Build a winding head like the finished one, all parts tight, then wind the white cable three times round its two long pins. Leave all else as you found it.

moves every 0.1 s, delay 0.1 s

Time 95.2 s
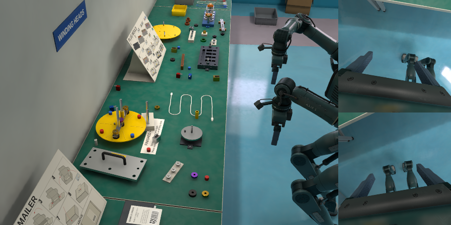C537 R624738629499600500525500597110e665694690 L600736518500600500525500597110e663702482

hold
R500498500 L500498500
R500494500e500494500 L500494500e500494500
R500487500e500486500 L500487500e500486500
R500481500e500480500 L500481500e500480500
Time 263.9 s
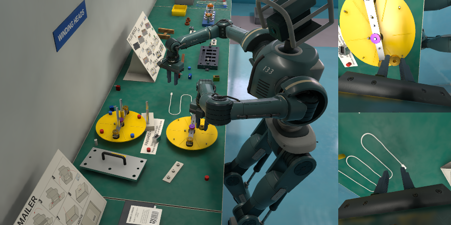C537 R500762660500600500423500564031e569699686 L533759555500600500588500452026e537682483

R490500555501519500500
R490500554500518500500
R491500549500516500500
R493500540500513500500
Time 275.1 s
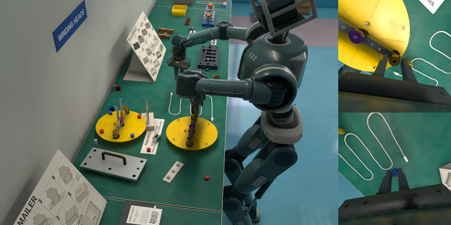C537 R509761659500600500408500539016e570710701 L527770594501600500458501591035e514685526

L500500500500439500500
L499500500500439500500
L500501500500438500500
L500501500500438500500e500500500
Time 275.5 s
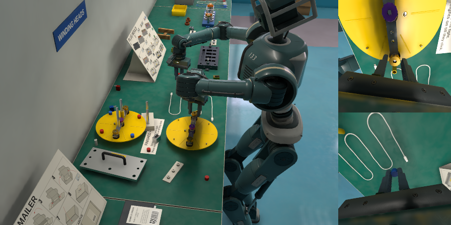C537 R509761659500600500408500539016e570710701 L527770594501600500403501525035e514686526

L500500500500440500500
L500500500500439500500
L500500500500439500500
L500500500499438500500
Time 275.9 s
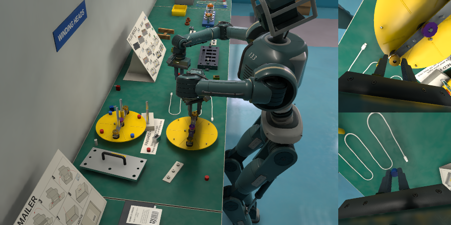C537 R509761659500600500408500539016e571710701 L527770594501600500412501452035e514686526

L500500500499439500500e500500501
L500500500500438500500
L500500500500439500500
L500500500500439500500
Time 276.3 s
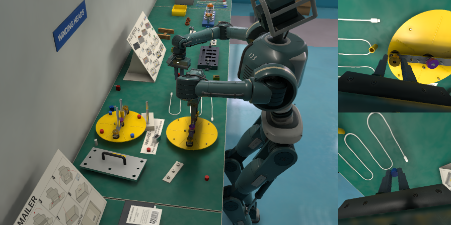C537 R509761659500600500408500539016e570710701 L527770594501600500494500400035e514687525

L500500500499443500465e500502500
L500500500499463500500
L500500500
hold
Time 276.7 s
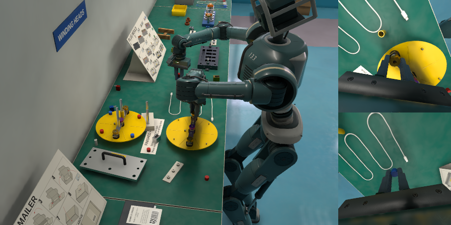C537 R509761659500600500408500539016e570710701 L527770594501600500554499416027e514688525

L500500500500504500500
L500500500500524500500
L500500500501547500500
L500500500501559500500
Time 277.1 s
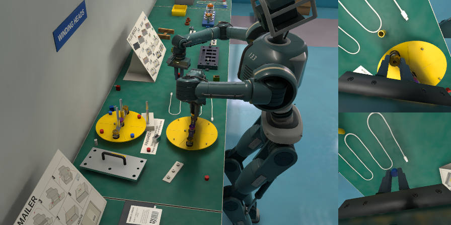C537 R509761659500600500408500539016e570710701 L527770594501600500544499410026e514688525

L500500500500561500500e500496501
L500500500500561500500
L500500500500561500500
L500500500501562500500e500495501
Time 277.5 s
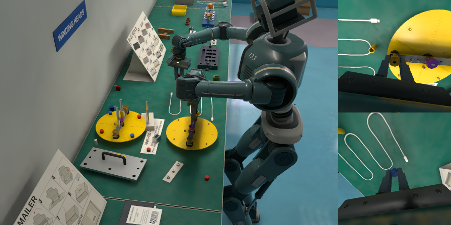C537 R509761659500600500408500539016e570710701 L527770594501600500461500408026e514687525

L500500500501562500500
L500500500500562500500
L500500500500562500500
L500500500500561500500
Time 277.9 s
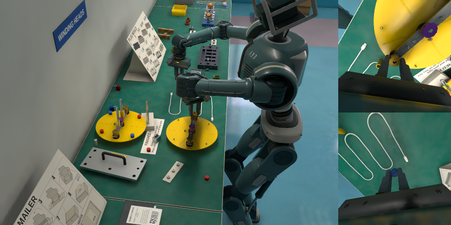C537 R509761659500600500408500539016e571709701 L527770594501600500404500472026e514685526

L500500500500561500500
L500500500500562500500
L500500500500562500500
L500500500500561500500
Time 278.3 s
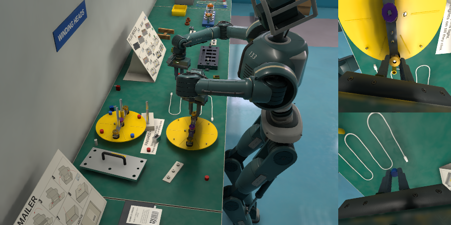C537 R509761659500600500408500539016e571709701 L527770594500600500423500564026e514685526

L500500500500562500500
L500500500500561499500
L500500500500561499500
L500500500500562500500
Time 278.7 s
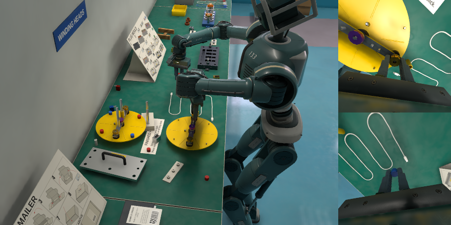C537 R509761659500600500408500539016e571709701 L527770594501600500501500600026e514684526

L500500500500561500500
L500500500500562500500
L500500500500561500500
L500500500500562500500
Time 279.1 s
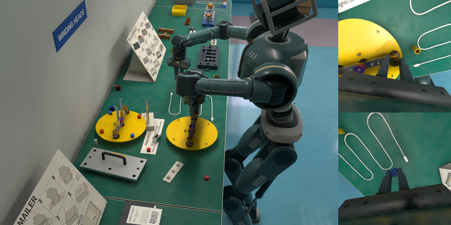C537 R509761659500600500408500539016e571709701 L527770594501600500578500563025e514684527

L500499500500558500510
L500499500500537500500
L500500500500515500500
hold
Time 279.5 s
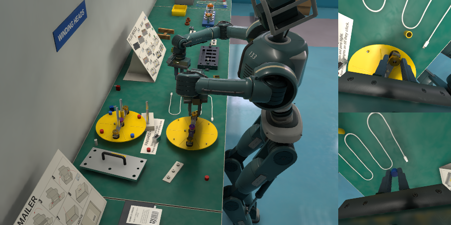C537 R509761659500600500408500539016e571709701 L527770594500600500600500504035e514684527

hold
hold
L501500500500475500500
L501500500500451500500
